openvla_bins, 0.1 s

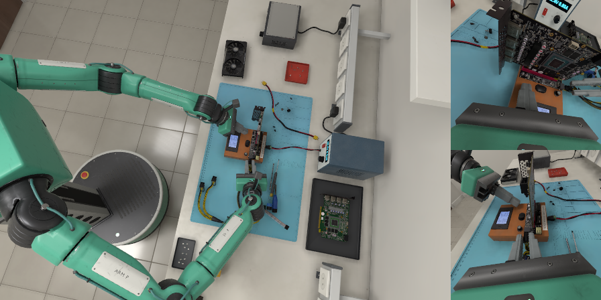R 97 55 1084, 2 -67 74, 100 0 -2, 14. L 78 -77 1123, 72 37 59, -10 89 -44, 0. Camera 1116, 0 -27 -96

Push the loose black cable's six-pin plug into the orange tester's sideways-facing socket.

128 128 128 128 128 128 1 128 129 131 128 128 128 1
